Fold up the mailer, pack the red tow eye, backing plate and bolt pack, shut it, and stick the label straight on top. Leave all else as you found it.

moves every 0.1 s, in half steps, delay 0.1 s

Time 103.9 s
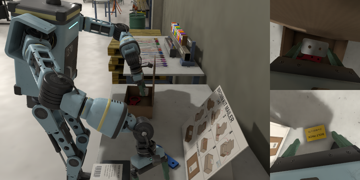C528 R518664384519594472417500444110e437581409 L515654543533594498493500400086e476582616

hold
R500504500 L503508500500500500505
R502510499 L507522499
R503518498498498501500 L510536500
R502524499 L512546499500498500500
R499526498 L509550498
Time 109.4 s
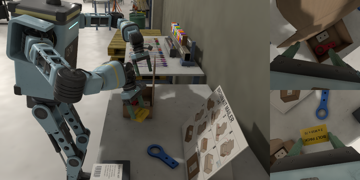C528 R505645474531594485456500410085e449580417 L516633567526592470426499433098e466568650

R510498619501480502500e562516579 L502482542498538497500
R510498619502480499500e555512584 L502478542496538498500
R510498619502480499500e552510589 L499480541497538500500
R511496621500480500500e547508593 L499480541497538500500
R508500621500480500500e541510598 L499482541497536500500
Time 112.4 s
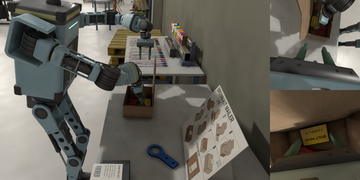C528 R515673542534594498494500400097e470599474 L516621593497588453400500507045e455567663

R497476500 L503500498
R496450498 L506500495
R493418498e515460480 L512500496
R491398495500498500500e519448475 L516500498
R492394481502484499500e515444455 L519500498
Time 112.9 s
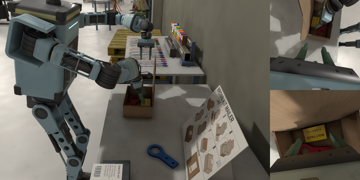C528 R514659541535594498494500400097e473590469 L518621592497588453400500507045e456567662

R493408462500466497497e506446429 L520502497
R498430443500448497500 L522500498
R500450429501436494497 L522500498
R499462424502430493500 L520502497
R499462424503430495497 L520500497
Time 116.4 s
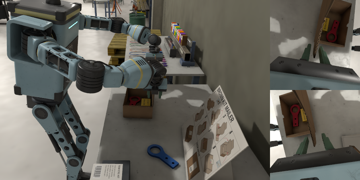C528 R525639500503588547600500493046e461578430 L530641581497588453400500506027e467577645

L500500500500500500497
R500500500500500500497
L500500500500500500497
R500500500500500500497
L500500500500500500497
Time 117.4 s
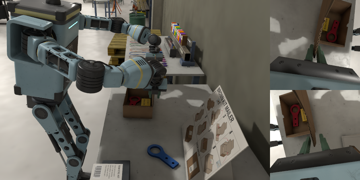C528 R525639500503588547600500493031e461578430 L530641581497588453400500506009e467577645

L500500500500500500497
R500500500500500500497
L503500500500500500497
R502500499500500500497
hold
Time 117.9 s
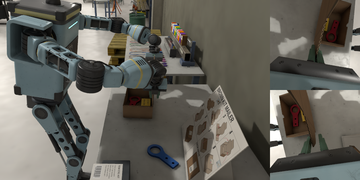C528 R525639500503588547600500493025e461578430 L530641581497588453400500506002e467577645

R500500500500500500497 L500500500499500498507
hold
R500500500500500500497
hold
R500500500500500500497
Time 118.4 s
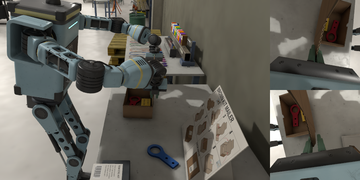C528 R525639500503588547600500493015e461578430 L530641581497588453400500507002e467577645

hold
R500500500500500500497
hold
R500500500500500500497
hold
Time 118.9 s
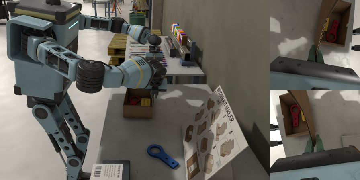C528 R525639500503588547600500494004e461578430 L530641581497588453400500506003e467577645

R503500500500500500497
hold
L502500499500500500500
hold
hold
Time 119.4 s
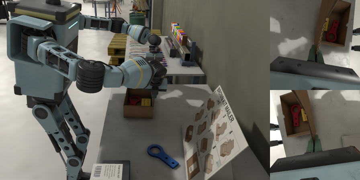C528 R525639500502588547600501494002e462578430 L530641581497588453400500506003e467577645

R502500499499502498507
hold
R500500500499506498500 L499500498499494498500
R496500501499516498500 L493500498499484498500
R490500503499532498500 L488500497499470498500
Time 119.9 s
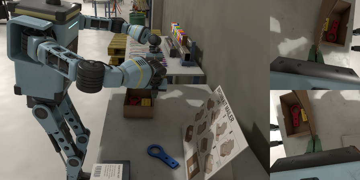C528 R525639500503588547600501492002e461578430 L530641581498588453400500504003e467577646

R484500505500546500500 L482500496500456500500e478482540
R481500508500554500500 L479500493500446500500
R482500509500558500500 L478500492500444500500
R481500512500558500500 L479500489500444500500
R483500514500558500500e500492500 L480500488500444500500
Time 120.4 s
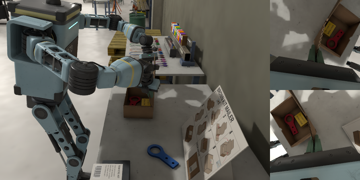C528 R520639502523588541588500452002e456576423 L525641580518588456407500463003e461573655

R484500515500558500500 L482500486500444500500
R488500517500558503500 L483502485501444502500
R489500519501558502500 L485502484501444502500
R492500519500558500500 L488502481500444500500
R493502521500558500500 L490502480500444500500
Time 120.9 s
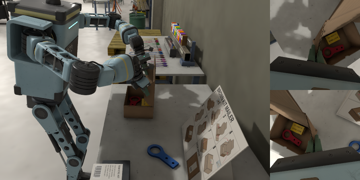C528 R516638506540588524551500414003e458577425 L521641576538588471439500421003e461571655

R494502522501558502500e531514547 L491502479500444500500
R496502521501558502500 L492502481500444500500e528512455
R499502521501558502500 L494502479501444502500
R495504517499548496500 L495504484499454493500
R487512510498526481500 L491510492499474470500
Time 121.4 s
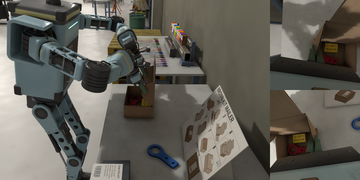C528 R514638512547588497494500400003e467583441 L518641570548588497493500400003e468576643

R481516502498510471500 L489512499499490453500
R477518500499502470500 L488512501499496447500e488542504
R479518499498500471500 L490512503498498446500e486546501
R480520498497500470500 L488514504500500444500e482554496
R482520496497498470500 L488516507500500444500e479558493
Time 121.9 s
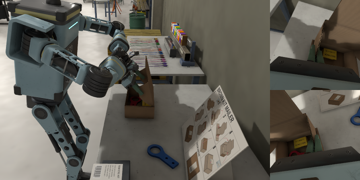C528 R509643513570571493488502401003e464591442 L514644570579561499499499400003e465588643

R482522496495496471500 L488520507500502444500e480558490
R483520498496498475500 L487520505499504450500e482552486
R488514497496498482500 L487516505499502463500
R493508498498500491500 L491512505499500476500
R496504498499500498500 L495508504500500487500
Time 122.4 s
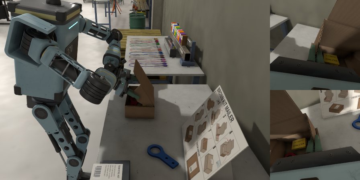C528 R506647513586551494492502400002e462597442 L511648570597526495495499400003e461598641

L495506504
hold
hold
R500498500500502503519
hold
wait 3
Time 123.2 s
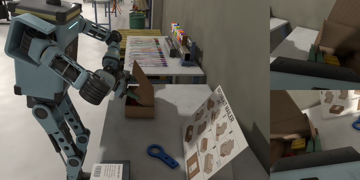C528 R505648513587549494493501400002e462598443 L511648570598521495495499400002e461600641

hold
hold
hold
R490496500500500503500
R473484501501498507500
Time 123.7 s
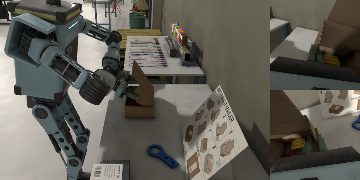C528 R505648513586550494492501400021e462598443 L510648570598520495495499400002e460600641

R456466499498496514500e504480489
R439450497495494519500e507470487
R445446485489488529500e505454471
R476454463478476540500
R503458449470468543500
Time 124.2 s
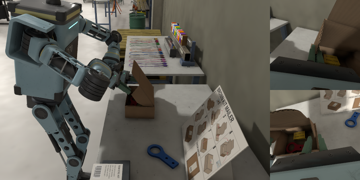C528 R493635509573569497504491400021e462586435 L510648570598520495495499400002e460600641

R512456447470464543500
R513448462478458540500
R516436488489450534500
R517428505495444529500
R516424510498440527500
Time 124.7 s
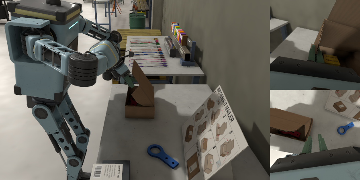C528 R496622501547588507545483412021e457568423 L510648570598520495495499400002e460600641

R516422510498440527500e493446491
R515424509500440526500e502452506
R515438526502446522540
R517470558504456518540
R521494582505462513540
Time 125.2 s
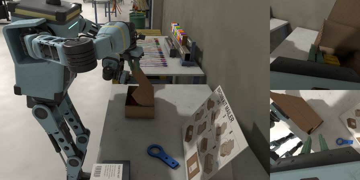C528 R502603509515595526587500451040e460555426 L510648570598520495495500400002e460600641

R523502588506466511535
R523500588507466509500
R524500586507466509500
R524504586507468509500e538508584
R524512583507470509500
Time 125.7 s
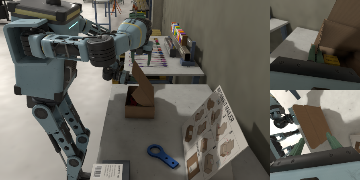C528 R509603533494594534598512482075e473559448 L510648570598520495495500400002e460600641

R522528574505478506500
R522552557502488503500
R510560535
R487546515
R472528504
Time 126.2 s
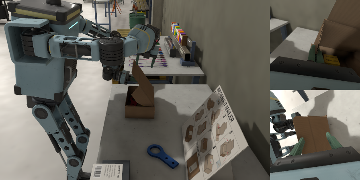C528 R513614546487593535599516494075e477565462 L510648570598519495495500400002e460600641

R468524502
R468528502e496508485
R468532502
R474536503
R481540502
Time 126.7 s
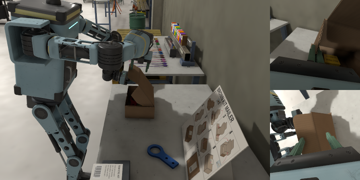C528 R505621546488593535599515493074e476568459 L510649570598518495495500400003e460601640

R488542501
R497544500
R505542496499500496493
R511536491499500483500
R516528488499500473486
